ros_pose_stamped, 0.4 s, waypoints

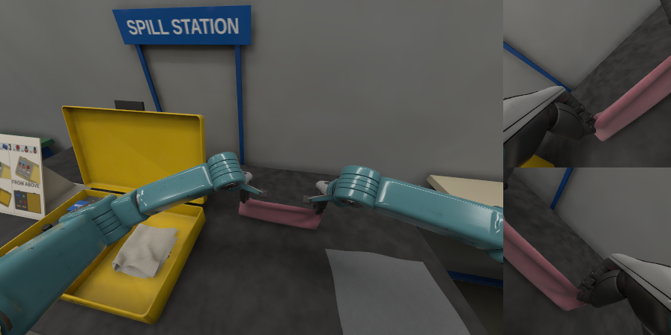R 536 -131 109, 0 0 -100, 100 -1 0, 0, tips 15 40 125, 22 51 126, 4 48 125. L 539 103 109, 0 0 -100, -100 1 0, 0, tips 13 -41 124, 21 -46 124, 6 -47 124. Base. Camera 164 15 530, 79 14 -60, 17 -99 0
right_pose: {position: {x: 0.5361, y: -0.1307, z: 0.1092}, orientation: {x: 0.712, y: 0.702, z: 0.000, w: 0.001}}
right_gripper: {position: 0.0000}
right_thumb: {thumb_x: 0.0153, thumb_y: 0.0401, thumb_z: 0.1248}
right_index: {index_x: 0.0217, index_y: 0.0515, index_z: 0.1260}
right_middle: {middle_x: 0.0036, middle_y: 0.0484, middle_z: 0.1246}
left_pose: {position: {x: 0.5393, y: 0.1035, z: 0.1092}, orientation: {x: -0.704, y: 0.710, z: 0.000, w: 0.002}}
left_gripper: {position: 0.0000}
left_thumb: {thumb_x: 0.0126, thumb_y: -0.0411, thumb_z: 0.1241}
left_index: {index_x: 0.0212, index_y: -0.0462, index_z: 0.1243}
left_middle: {middle_x: 0.0061, middle_y: -0.0470, middle_z: 0.1237}
base: {forward: 0.0000, left: 0.0000, turn_left: 0.000}

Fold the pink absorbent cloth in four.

right_pose: {position: {x: 0.5088, y: -0.1309, z: 0.0843}, orientation: {x: 0.712, y: 0.702, z: -0.002, w: 0.000}}
right_thumb: {thumb_x: 0.0189, thumb_y: 0.0742, thumb_z: 0.1074}
right_index: {index_x: 0.0185, index_y: 0.0284, index_z: 0.1142}
right_middle: {middle_x: 0.0050, middle_y: 0.0382, middle_z: 0.1189}
left_pose: {position: {x: 0.5113, y: 0.1040, z: 0.0851}, orientation: {x: -0.704, y: 0.710, z: 0.001, w: 0.002}}
left_thumb: {thumb_x: 0.0193, thumb_y: -0.0736, thumb_z: 0.1076}
left_index: {index_x: 0.0183, index_y: -0.0265, index_z: 0.1134}
left_middle: {middle_x: 0.0051, middle_y: -0.0389, middle_z: 0.1194}
base: {forward: 0.0000, left: 0.0001, turn_left: 0.000}
